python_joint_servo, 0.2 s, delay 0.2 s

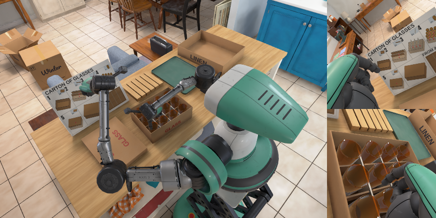R joints 103 -7 -94 82 72 -113 134, 443 102 135, 0 0 -100, 65 -76 0, 55, tips 14 -3 124, 15 92 126, 6 43 68, -10 41 60, -22 41 54. L joints 89 53 -36 101 58 -100 34, 544 297 393, 21 0 -98, -97 -8 -21, 64, tips 15 7 124, 15 -101 125, 6 -44 75, -10 -40 66, -22 -39 60. Torso joints 257. Base. Camera -149 498 1029, 51 -41 -75, -67 -74 -5
right.servo_j([1.801, -0.127, -1.641, 1.424, 1.251, -1.978, 2.331])
right.gripper.move(0.055)
right.move_thumb(0.014, -0.003, 0.124)
right.move_index(0.015, 0.092, 0.126)
right.move_middle(0.006, 0.043, 0.068)
right.move_ring(-0.010, 0.041, 0.060)
right.move_little(-0.022, 0.041, 0.054)
left.servo_j([1.550, 0.927, -0.626, 1.761, 1.016, -1.743, 0.586])
left.gripper.move(0.064)
left.move_thumb(0.015, 0.007, 0.124)
left.move_index(0.015, -0.101, 0.125)
left.move_middle(0.006, -0.044, 0.075)
left.move_ring(-0.010, -0.040, 0.066)
left.move_little(-0.022, -0.039, 0.060)
torso.move(0.257)
base.move(0.000, 0.000, 0.000)

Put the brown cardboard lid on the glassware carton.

right.servo_j([1.910, 0.143, -1.712, 1.628, 1.217, -1.721, 2.083])
right.gripper.move(0.064)
right.move_thumb(0.015, -0.007, 0.124)
right.move_index(0.015, 0.100, 0.125)
right.move_middle(0.006, 0.044, 0.074)
right.move_ring(-0.010, 0.039, 0.064)
right.move_little(-0.022, 0.040, 0.058)
left.servo_j([1.347, 0.946, -0.629, 1.749, 1.079, -1.556, 0.505])
left.move_index(0.015, -0.100, 0.125)
left.move_middle(0.006, -0.044, 0.074)
left.move_ring(-0.010, -0.040, 0.067)
left.move_little(-0.021, -0.039, 0.060)
torso.move(0.255)
